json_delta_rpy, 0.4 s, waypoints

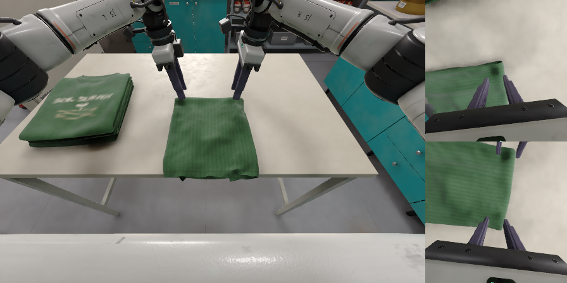R 607 -84 877, 3 14 -99, 100 3 3, 42. L 607 109 878, 2 -14 -99, 100 3 2, 41. Base. Head 0 55. Camera 142 0 1224, 58 0 -82, 0 -100 0

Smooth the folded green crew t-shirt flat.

{"right": {"position": {"x": 17.9, "y": 2.7, "z": -20.4}, "rotation": {"roll": -0.3, "pitch": 1.3, "yaw": 0.1}, "grip": 0.31}, "left": {"position": {"x": 16.6, "y": 0.7, "z": -20.0}, "rotation": {"roll": 0.1, "pitch": 1.0, "yaw": -0.1}}, "base": {"forward": 0.2, "left": 0.0, "turn_left": 0.0}}
